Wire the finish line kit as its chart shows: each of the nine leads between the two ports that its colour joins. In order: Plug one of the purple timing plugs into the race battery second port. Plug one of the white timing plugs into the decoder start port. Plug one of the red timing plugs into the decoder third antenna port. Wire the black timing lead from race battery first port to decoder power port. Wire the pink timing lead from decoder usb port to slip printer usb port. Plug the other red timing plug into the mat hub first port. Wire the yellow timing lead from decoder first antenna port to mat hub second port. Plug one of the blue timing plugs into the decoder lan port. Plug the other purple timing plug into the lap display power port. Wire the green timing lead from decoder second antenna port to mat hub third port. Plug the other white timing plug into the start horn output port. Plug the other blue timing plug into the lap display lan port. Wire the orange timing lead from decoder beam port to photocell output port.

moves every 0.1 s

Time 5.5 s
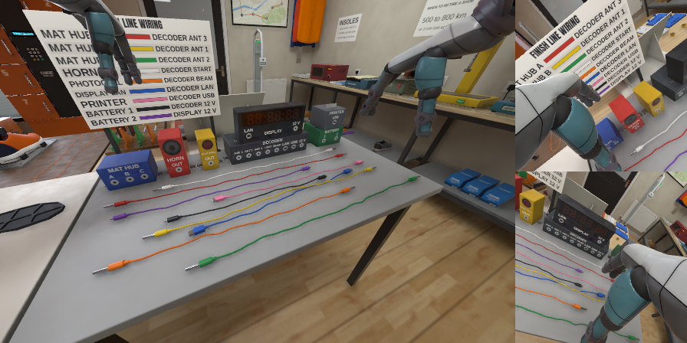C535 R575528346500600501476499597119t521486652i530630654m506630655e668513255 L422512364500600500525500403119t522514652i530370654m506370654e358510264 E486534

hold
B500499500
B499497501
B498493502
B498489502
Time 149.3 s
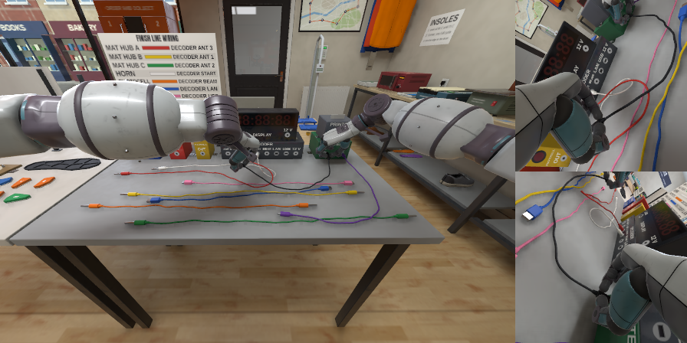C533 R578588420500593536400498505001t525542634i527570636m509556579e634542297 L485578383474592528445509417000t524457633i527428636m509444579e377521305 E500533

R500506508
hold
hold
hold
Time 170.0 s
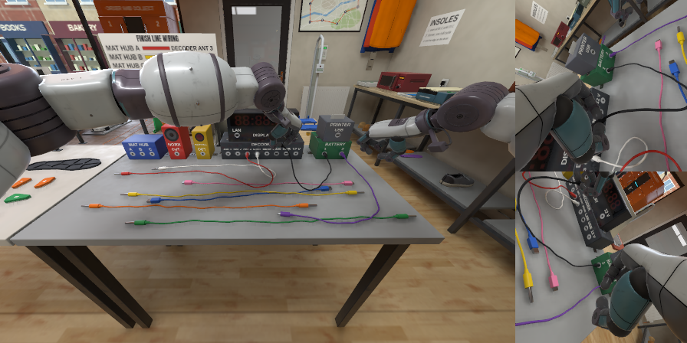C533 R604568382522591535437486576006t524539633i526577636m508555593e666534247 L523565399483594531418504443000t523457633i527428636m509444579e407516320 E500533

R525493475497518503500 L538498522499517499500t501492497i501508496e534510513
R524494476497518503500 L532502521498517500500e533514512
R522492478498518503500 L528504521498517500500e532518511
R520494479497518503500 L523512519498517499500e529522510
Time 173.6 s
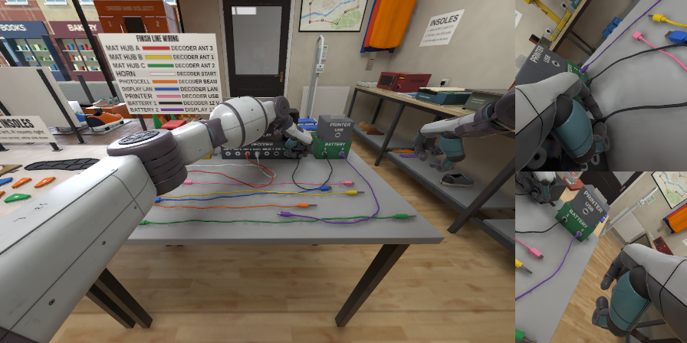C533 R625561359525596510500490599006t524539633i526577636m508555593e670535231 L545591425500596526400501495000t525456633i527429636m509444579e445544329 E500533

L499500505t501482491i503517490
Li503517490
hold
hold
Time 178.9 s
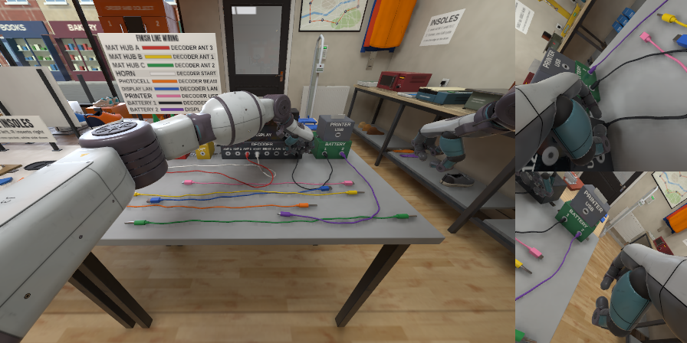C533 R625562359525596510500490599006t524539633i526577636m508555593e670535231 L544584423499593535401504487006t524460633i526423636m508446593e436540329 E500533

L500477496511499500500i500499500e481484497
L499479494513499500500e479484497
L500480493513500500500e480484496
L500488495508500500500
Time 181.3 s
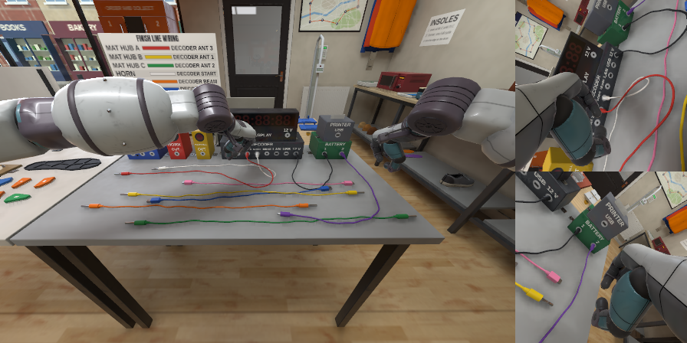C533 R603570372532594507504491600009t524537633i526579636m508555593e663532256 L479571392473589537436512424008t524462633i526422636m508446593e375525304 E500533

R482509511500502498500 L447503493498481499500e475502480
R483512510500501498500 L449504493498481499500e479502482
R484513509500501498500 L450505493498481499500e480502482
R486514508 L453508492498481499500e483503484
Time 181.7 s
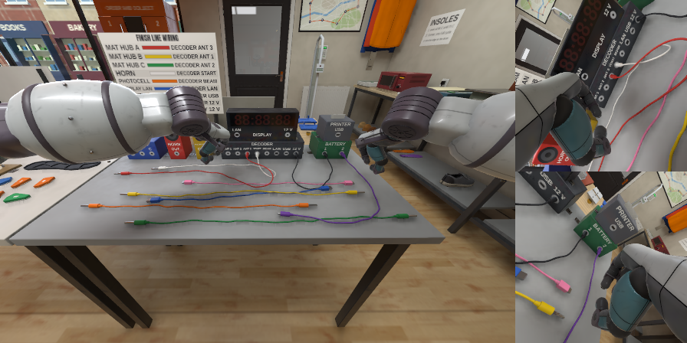C533 R596575376535594506507491599009t524537633i526579636m508555593e659532264 L457573388467590527460512409008t524462633i526422636m508446593e364526295 E500533

R488512507500501498500 L456508493498481499500e486501486
R491513505 L459512493497481499500
R492512505 L461512493498481499500
R494511504500500499500 L464515492498482499500
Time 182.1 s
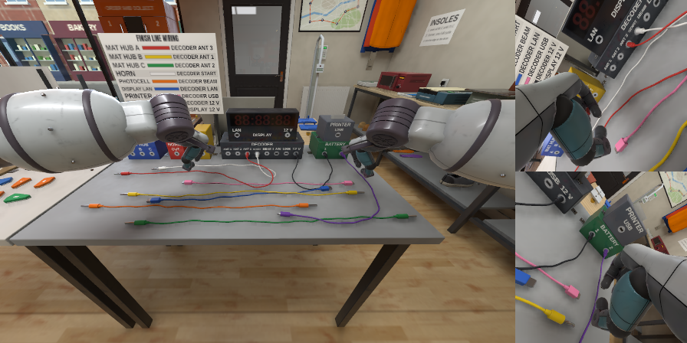C533 R592580378536593505507492599009t524537633i526579636m508555593e656533270 L440578384464592515486510402008t524462633i526422636m508446593e358528289 E500533

R495509503 L467515493498483499500
R495507502 L474514494498489500500e494503493
R497506502 L481511495
L490506497
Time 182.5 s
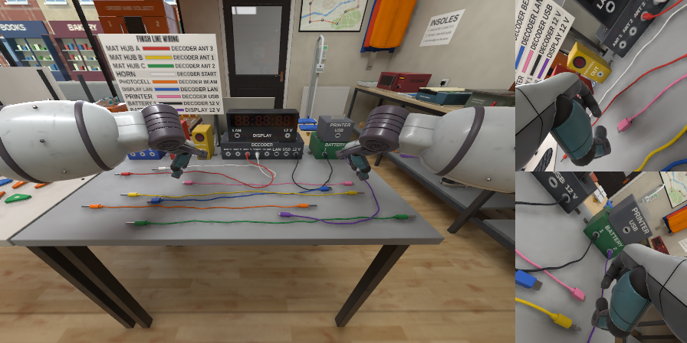C533 R591584380537593505507492599009t524537633i526579636m508555593e654534272 L430584382463592509499509400008t524462633i526422636m508446593e355531286 E500533

hold
hold
hold
R494506501500500497500 L502503500500499501500
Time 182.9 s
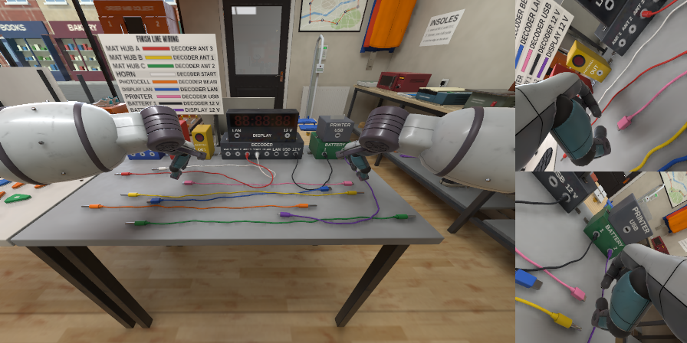C533 R591584380537593505507491599009t524537633i526579636m508555593e654534272 L430584382463592508499509400008t524462633i526422636m508446593e354531285 E500533

R489512502500500494500 L503506500500499502500
R487520503499499491500 L505509502500499502500
R490523503499499491500 L505510502500499503500
R494522502500499494500 L506511501500498504500
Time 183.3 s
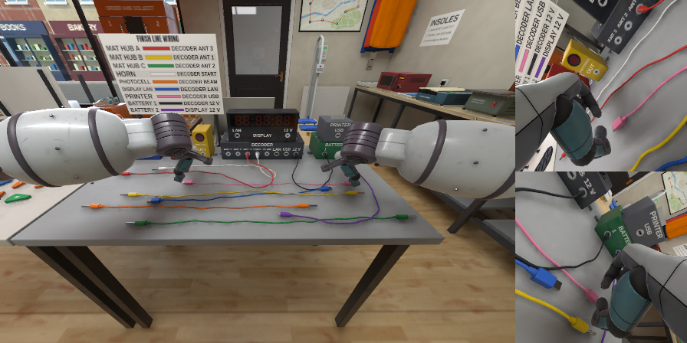C533 R587592381548588505505492600009t524537633i526579636m508555593e650536278 L432588382459591508500508400008t524462633i526422636m508446593e357532288 E500533

R498517500e497503505 L506512501500498504500
R500509501 L506513501500498504500e511501512
R500503503500500500500 L505515501500498504500
R500499505 L504513501501498504500
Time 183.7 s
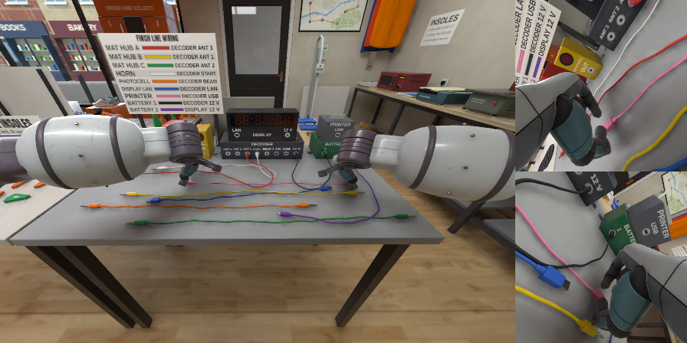C533 R587595382548587505505491599009t524537633i526579636m508555593e649536280 L433593383454588506503509400008t524462633i526422636m508446593e361533292 E500533

R500502503 L503515500500498503500
R499503502502500500500 L502512500500499502500
R500506501503500500500 L501510500
R500507500501500500500 L500508500
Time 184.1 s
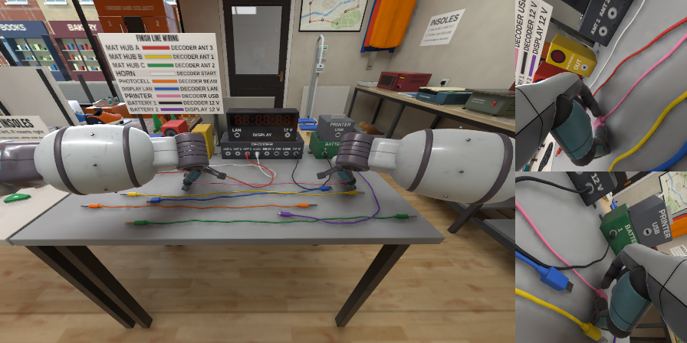C533 R587596382549587507505489599009t524537633i526579636m508555593e649537280 L434598382451587506504509400008t524462633i526422636m508446593e363535295 E500533

R500506500498500500500 L500506500
hold
Rt501500501
Lt501501501
Rt501504501i500496500 Lt501497501i500504500
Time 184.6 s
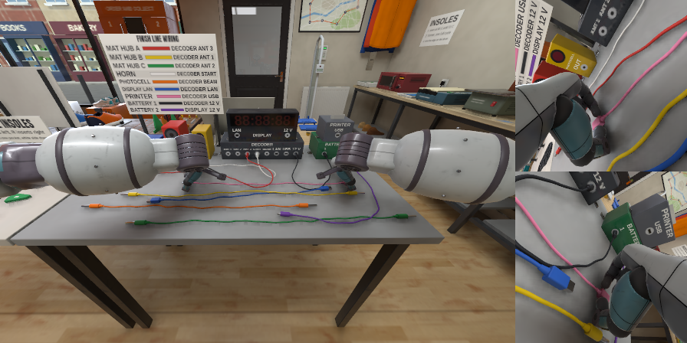C533 R586597382548587505505491599008t523538633i526579635m508555593e648537281 L434598383452587506504509401008t523462632i526421635m508446593e363536295 E500533

Ri500495500 Lt501496501i500505500
Ri501495500
Rt501503500i501495500 Lt501497500i501505500
Rt501500499i501498499 Lt501500499i500502499
Rt501506497i501493497m500500497 Lt501495497i501507496m501500497
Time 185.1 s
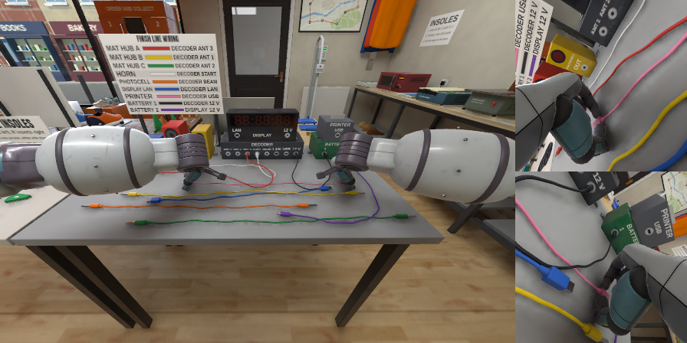C533 R586597383548587506505491599003t524541633i527575636m508555593e648537281 L434598383452587506504510401003t524458633i527425636m508446593e363536295 E500533

Rt502511495i502489494m500499496 Lt502490495i502511494m501501496
Rt502512495i502488494m500500496 Lt502489495i502512494m500500496
Ri502487494m500500496 Lt502489496i502512495m500500496
Rt501512495m500500496 Lm500500496
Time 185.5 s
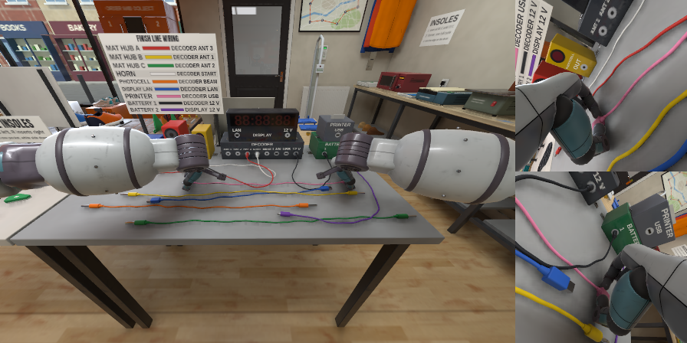C533 R586597383548587506505491599001t524543632i527574635m508554588e648537281 L434598383452587506504509401001t524458632i527426634m509446588e363536295 E500533

Rm500500496 Lm500500496
Rm500500496 Lt502488495i502513494m500500496
hold
R501500500m500500496 L501500499m500500496
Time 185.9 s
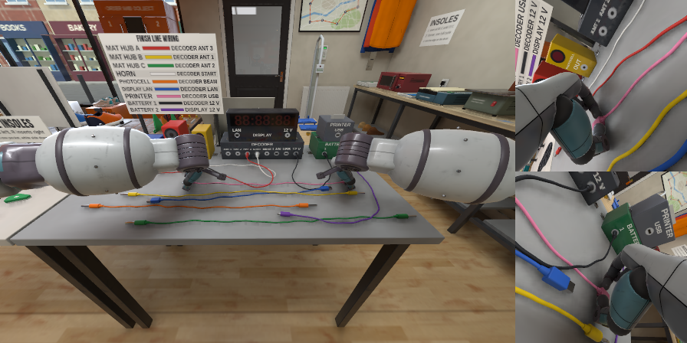C533 R586597383548587506505491599001t524543632i527574635m508554583e648537281 L434598383452587506504510401001t524457632i527426635m509446583e363536295 E500533

R500494500 L502492497
R500488500 L503483490e499489498
R499484500t502508496i502490495m500501498 L505475480t502492497i502509496m500499498e496485495
R499484499t501504498i501494497 L507472469t501496499i501505498e495485493
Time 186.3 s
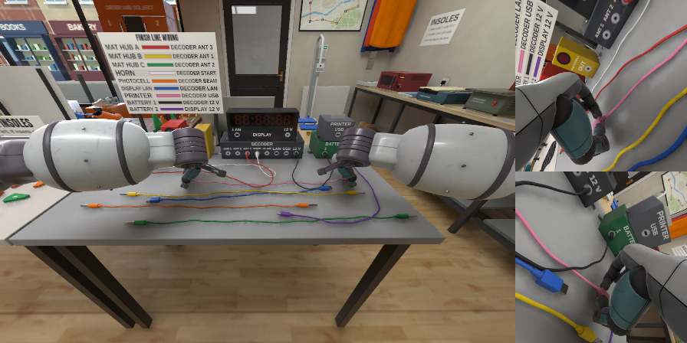C533 R586593382548587505505491599001t524543633i527574635m508555580e649536281 L435592378451587506504509401001t524458632i527426635m509446580e362532293 E500533

R498485500 L510473461t501494498i501507497m500498499
R497489500 L510476461499504500500t501492497i501508496
R497492500499499500500 L509480468499510500500t502491496i502509496
R498493500499495500500 L508482476499515500500t502490495i502510495
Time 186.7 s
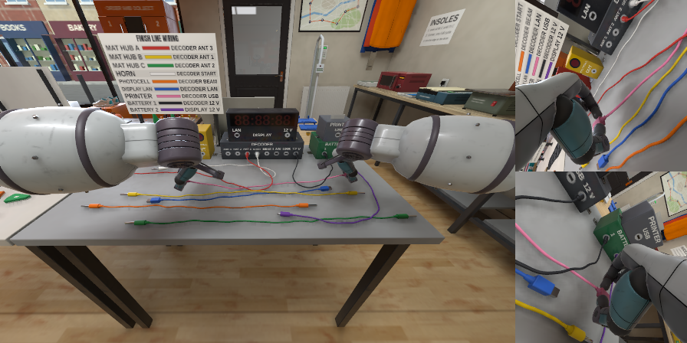C533 R585588382548587505505492600002t524542633i527574635m508555579e648534281 L439582363452587510497510401002t524458633i527427635m509444579e357529288 E500533

R499492500500489500500 L508484480499517500500t502488495i502512494e486492481
R500491500500484500500 L510483483499517500500
R500491500500482501500t501506498i501494497 L512481486499517500500
R501489500500481501500t501507497i502492496e514496478 L515481492499517500500t502488494
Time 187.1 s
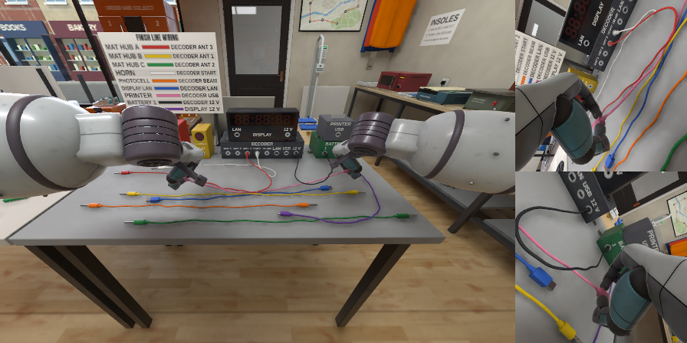C533 R585584383547587514484492598002t524542633i527574635m508556579e652534275 L444574356455587521472509404002t524458633i527427635m509444579e352525281 E500533

R501489500500481501500t501508497i502491496e514494477 L518482498499517499500
R501487500500481501500t501510496i502490495 L522481505499517499500
R502486499500482501500t502511495i502489494 L526480511500517499500
R504485499500482501500t502512494i502487493 L530480518500517499500
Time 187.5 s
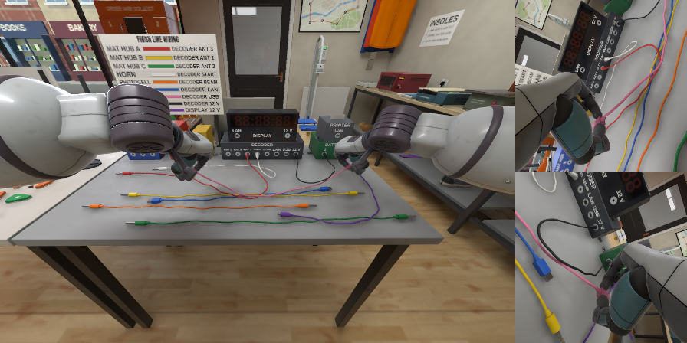C533 R585579383541587526459492591002t524542632i527573635m508556579e658533267 L453567358462587531450508414002t524458633i527427635m509444579e352523281 E500533

R504483500499481501500 L534479524499517499500
R505481501499481502500t501513494 L538480529499517499500e520489521
R505481504500482502500 L540483530500517499500
R505482507500482501500e505495491 L542488530500517499500
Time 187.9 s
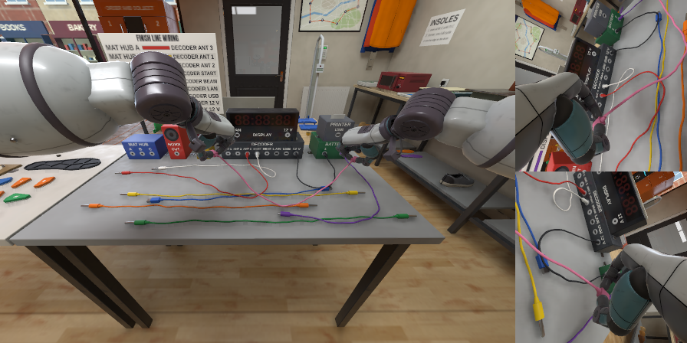C533 R586571384532588536436492577002t524542632i527573635m508556579e661532260 L469558369470588538430507428002t524458633i527427635m509444579e360519289 E500533

R504481510500482501500 L544493530500517499500
R504481513499483501500 L545499529500516499500e528501527
R504483516499483501500 L546504528500516499500e529502526
R504484518500484501500 L546508527501515499500e529505526
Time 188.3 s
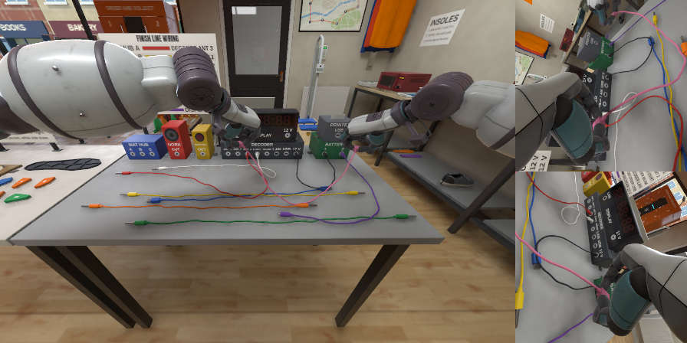C533 R587564389522588542419493558002t524542632i527573635m508556579e661529260 L488557381480588543416507447002t524458633i527427635m509444579e372519301 E500533

R504486519500485501500 L546513526501515499500e530508525
R503485522500485501500 L545515526500515499500
R502487524500485500500 L544516527500515499500
R502489525500485500500 L543517529500514498500
